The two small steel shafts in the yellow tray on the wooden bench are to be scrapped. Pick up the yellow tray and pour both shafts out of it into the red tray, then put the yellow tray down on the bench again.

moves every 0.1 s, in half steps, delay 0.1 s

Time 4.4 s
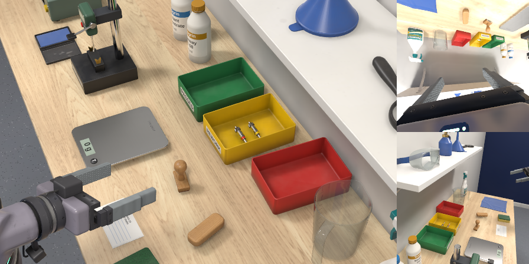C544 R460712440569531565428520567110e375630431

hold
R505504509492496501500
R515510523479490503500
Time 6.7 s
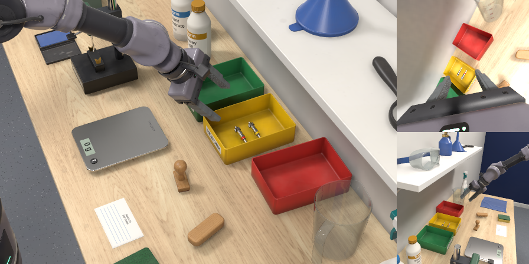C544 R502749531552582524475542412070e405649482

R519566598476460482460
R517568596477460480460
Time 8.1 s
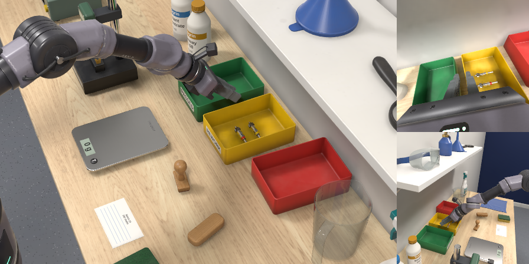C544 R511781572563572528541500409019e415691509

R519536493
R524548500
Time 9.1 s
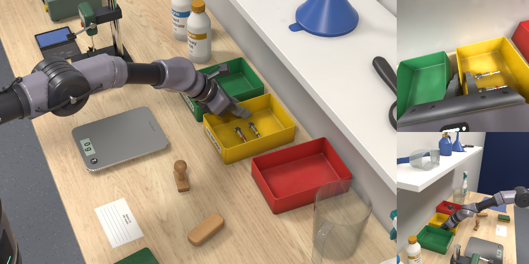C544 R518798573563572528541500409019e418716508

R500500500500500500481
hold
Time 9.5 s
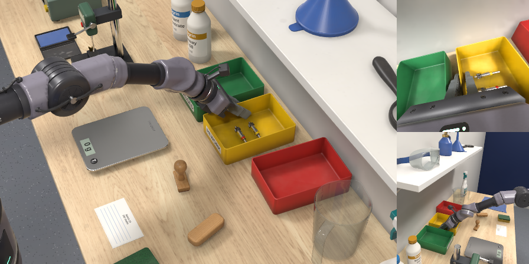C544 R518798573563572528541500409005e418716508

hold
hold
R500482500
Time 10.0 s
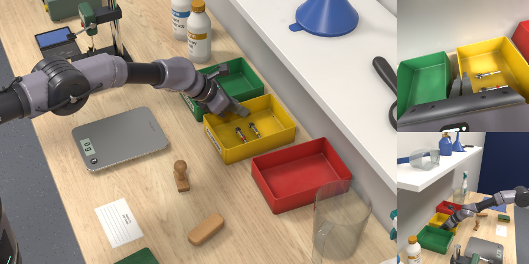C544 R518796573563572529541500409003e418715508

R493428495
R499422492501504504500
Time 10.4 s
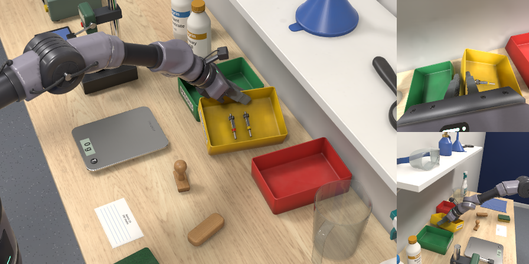C544 R518782572563572529540502408021e418699508

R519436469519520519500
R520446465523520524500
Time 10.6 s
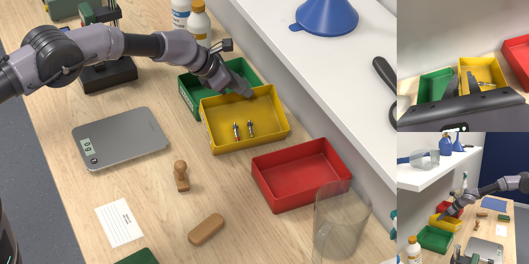C544 R519774570561574529534509406025e418694506

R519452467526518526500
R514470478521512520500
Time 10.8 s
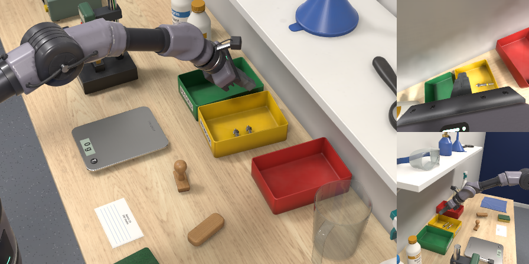C544 R521768566557576531525519405000e420691502

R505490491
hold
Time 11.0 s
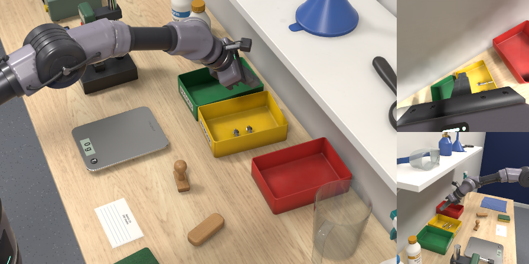C544 R523764563553577535518529406000e422689499

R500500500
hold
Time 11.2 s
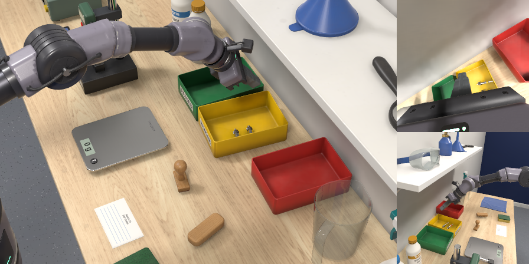C544 R523764563553578535518530406000e422689499

R499508492498500498514
R499522480495500495500
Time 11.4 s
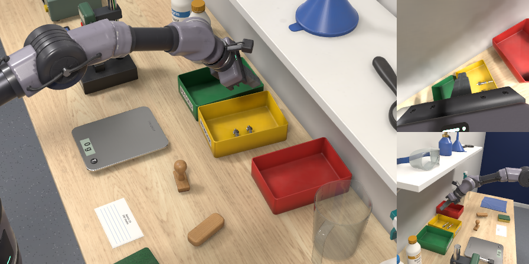C544 R523763563552578535518530406000e422689499

R502534464489498492519
R500548447485496490500
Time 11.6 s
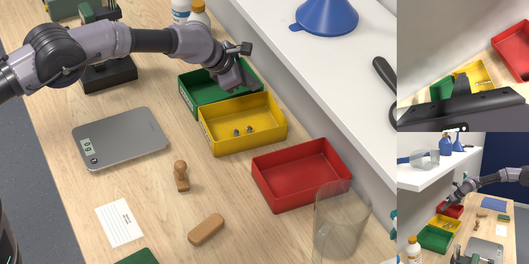C544 R523766561554577534519528406001e422688498

R495554441481494489500
R492552438477492490500
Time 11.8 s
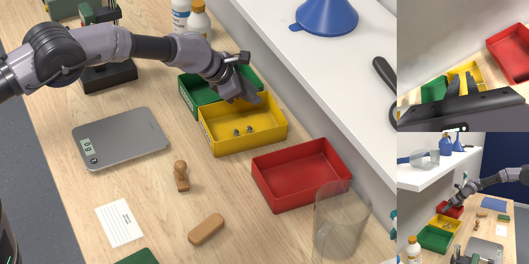C544 R523771555556577530521522405019e422686497

R490542448477492492500
R493524469481492493500
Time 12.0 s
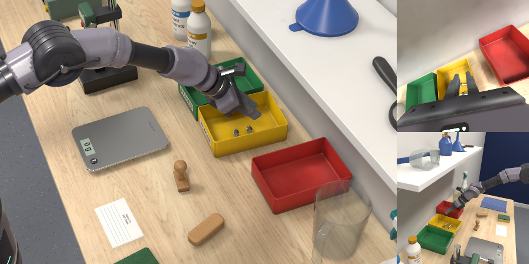C544 R522777548559577526525513404019e422685496

R498510486485494494500
R501502496490496496500
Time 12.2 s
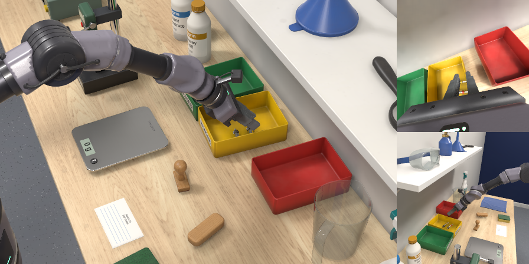C544 R521780544560577522529505404019e422685496

R502500500494498497500
hold
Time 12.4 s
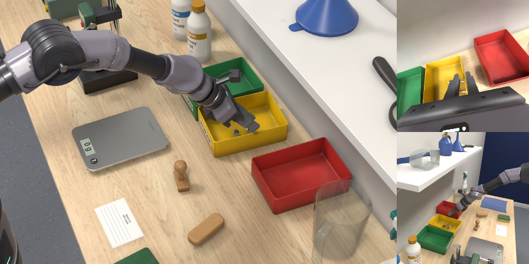C544 R521780544561577521531501405019e422685496

hold
hold
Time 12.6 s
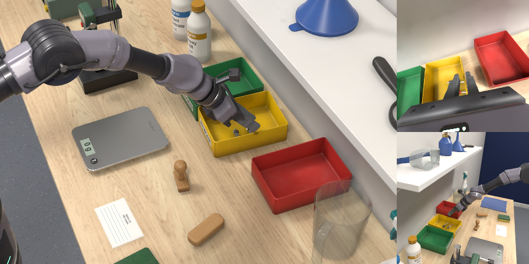C544 R522780544561576520531500405019e422685496

hold
hold
R506518501
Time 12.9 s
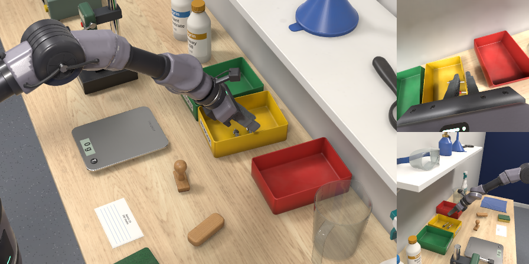C544 R522780544561576520531500405019e422685497

R512538502
R517550505
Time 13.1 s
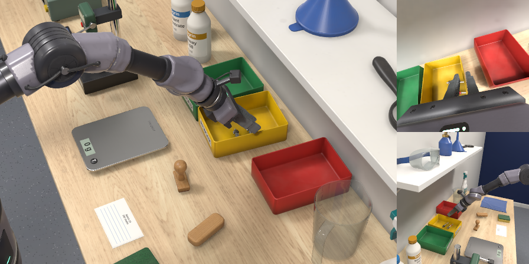C544 R522783544561577520531500405019e422687497

R521552507
R521548507
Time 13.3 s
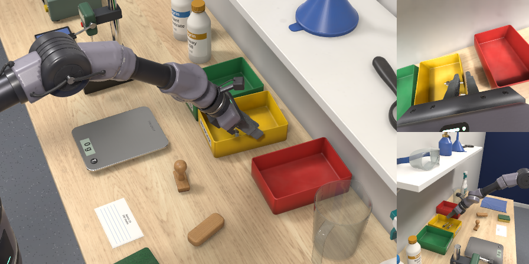C544 R524789545561577520531500405019e424693497

R517542505
R514528502
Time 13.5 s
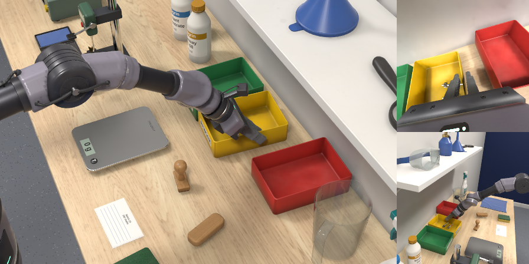C544 R526794545561577519531500405019e425700498

R510516502
R506508501
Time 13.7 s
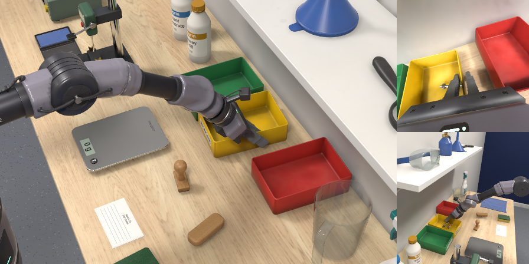C544 R528797546561577520531500405019e425705498

R502504500
hold
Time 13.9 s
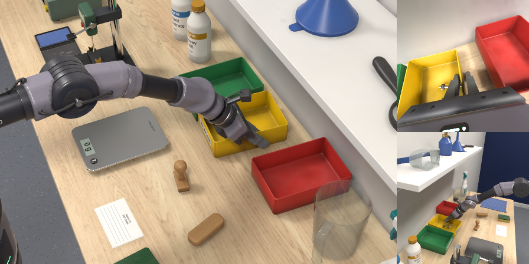C544 R528798546561577520531500405019e426707498

R500500502500500500481
hold
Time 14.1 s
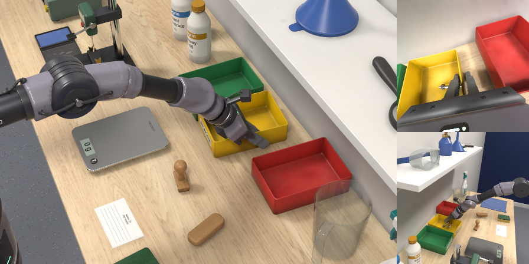C544 R528798546561577520531500405019e426707498

hold
hold
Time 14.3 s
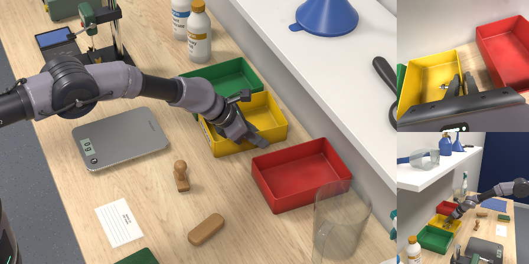C544 R528798546561577520531500405019e425708498

hold
hold
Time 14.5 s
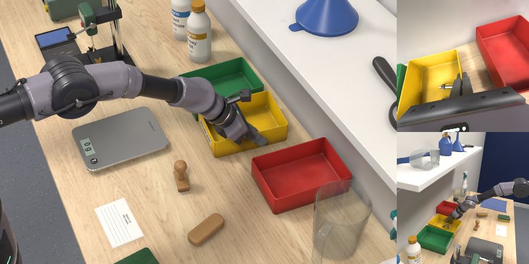C544 R528798546561577520531500405003e425708498

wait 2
R498476498
R496452497
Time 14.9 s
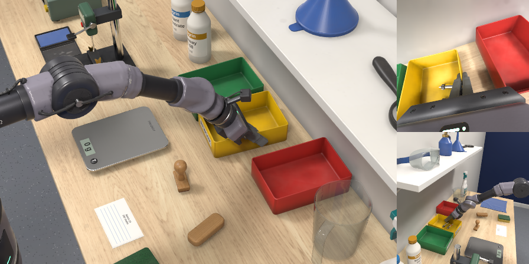C544 R528798546561577520531500405003e425708498

R492432497
R493420493
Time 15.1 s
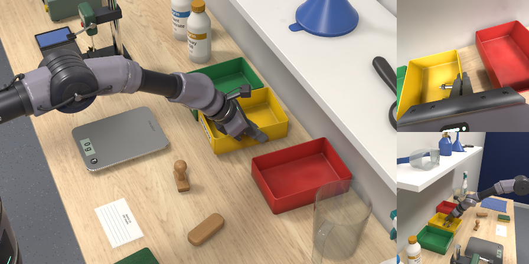C544 R528793546562576520531500405003e425702497

R500422474493498503500
R509430453488496502500
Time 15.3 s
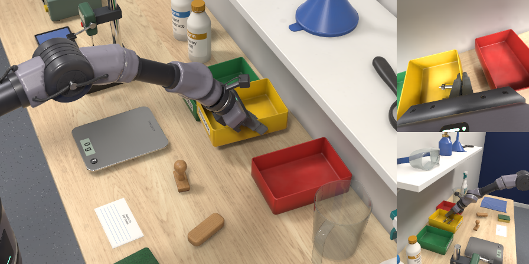C544 R527784545562576520531500405003e424694497

R516438438481494503500
R521444428475492502500
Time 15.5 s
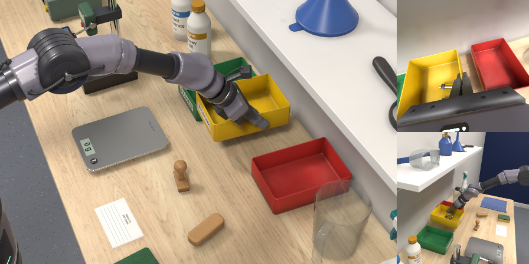C544 R528776540561577517533495406003e424688494

R524450425471488502500
R526454423467484501500
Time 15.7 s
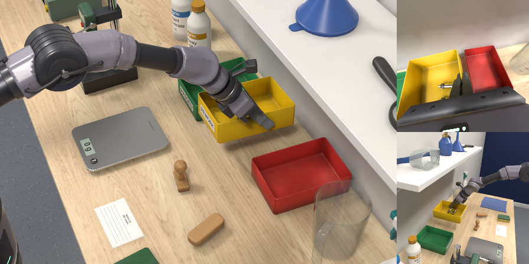C544 R530770532560579512537486408003e424684491

R530456424464482500500
R532458424460482500500
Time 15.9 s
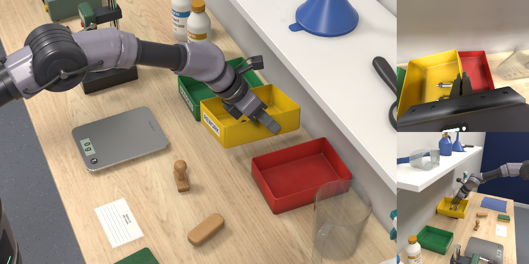C544 R533765524559581506543475413003e425682489

R535462431458482497500
R534468439460482496500
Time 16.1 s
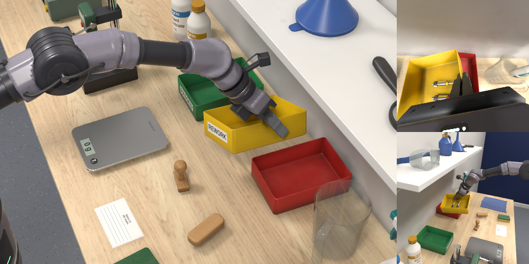C544 R537761515559581498549463421003e426683487

R530472452466486495500
R523478467475490494500
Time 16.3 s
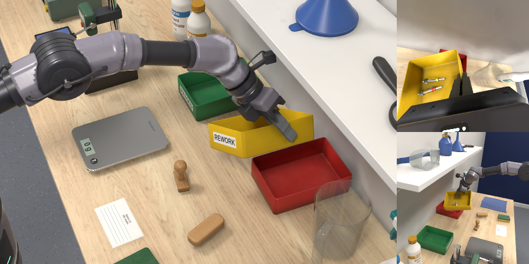C544 R540757508560579490554450432003e427685486

R513488484486496496500
hold
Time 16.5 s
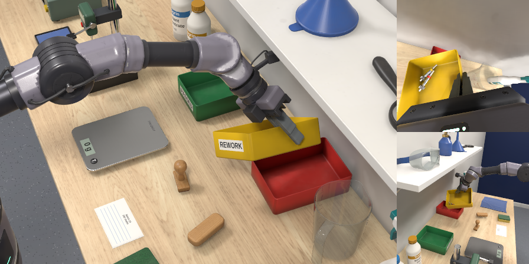C544 R543755504562577485556443440003e428687486

hold
hold
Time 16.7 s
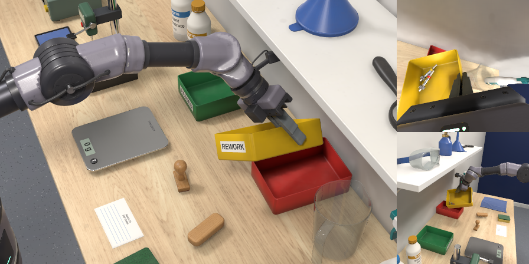C544 R544755504563576483555441441003e428688486

hold
R507490491490496498500
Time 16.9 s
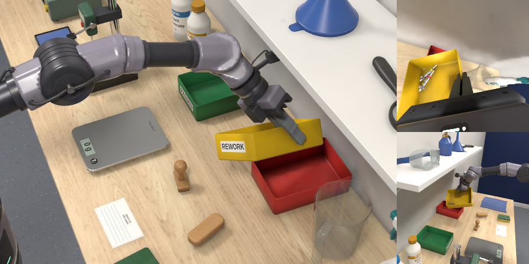C544 R544755504563576483555441441003e428688486

R517482480479492495500
R524478477471490491500
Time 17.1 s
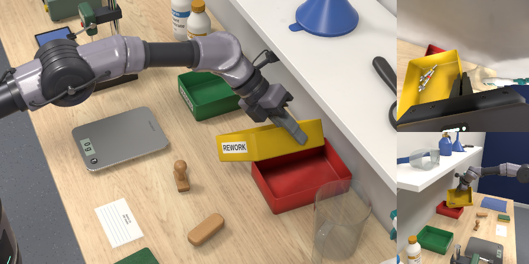C544 R545753502564574480556437446003e428689486

R527474480466488487500
R528472486462488484500
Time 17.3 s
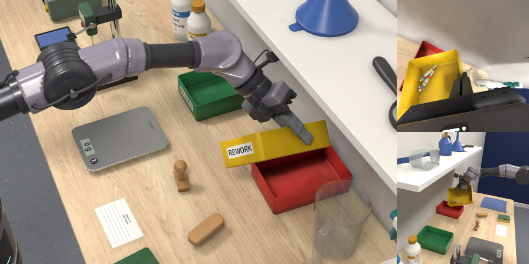C544 R548751500568569474556429456003e429691487

R525472494460488484500
R521476505460486482500
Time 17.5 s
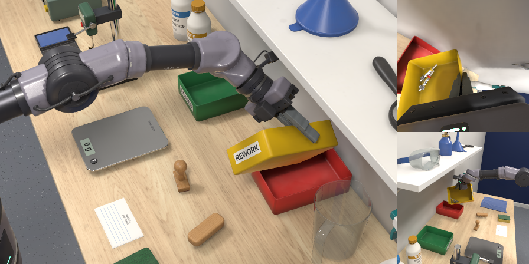C544 R551748498573560468553420471003e429694488

R518480517460486482500
R510486526460488482500
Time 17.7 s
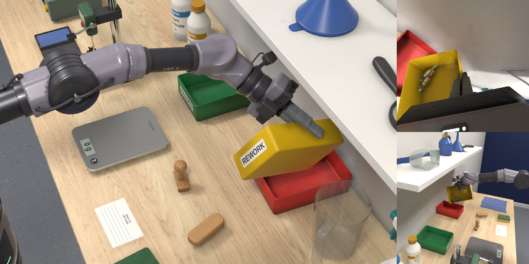C544 R553746499579550464549414486003e428697490

R505492531463488480500
R500496536465488480500
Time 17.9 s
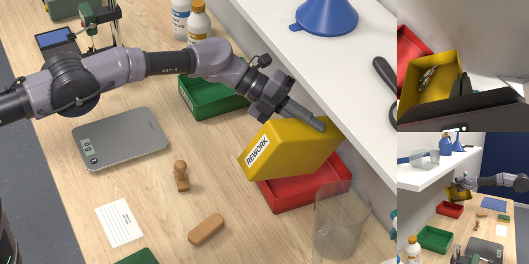C544 R554745502583539461543410502003e428702493

R496498536469490481500
R495500534472490484500
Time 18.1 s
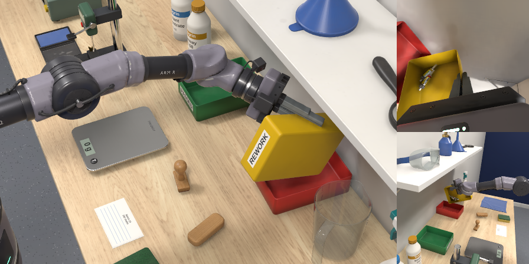C544 R554744506588527460536408516003e427706495

R493504533474490486500
R489506533474490484500
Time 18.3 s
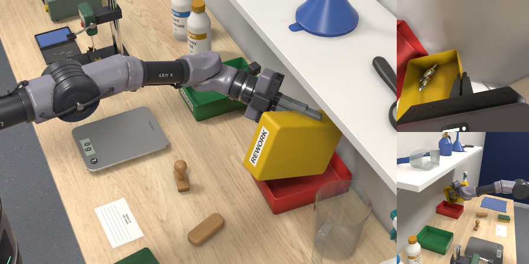C544 R554744510590518461530408526003e426710497

R489506533474490484500
R487506532476490484500
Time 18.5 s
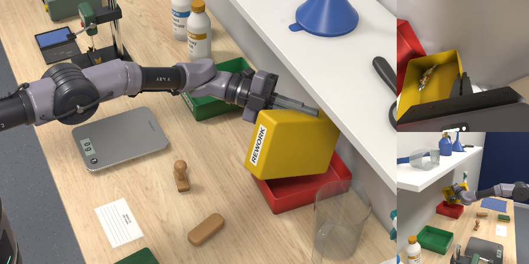C544 R552745513593509463523410537003e425713499

R487506532476490484500
R485506532476490484500
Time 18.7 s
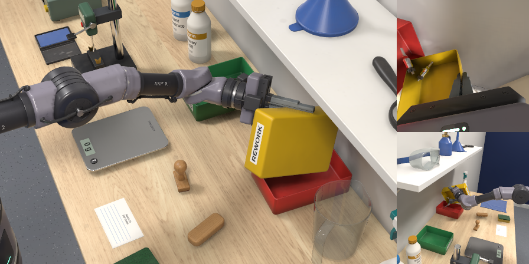C544 R551746517594500467516412545003e424716500

R483508530476490484500
R483510530476490484500
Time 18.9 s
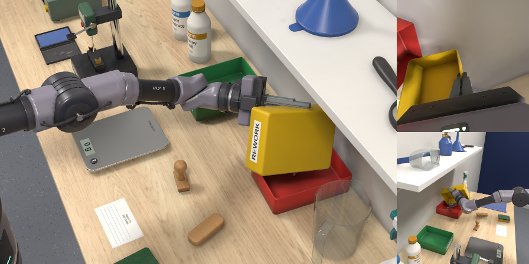C544 R549746521595492471509416554003e423720501

R483510530476490484500
R484510526478490486500
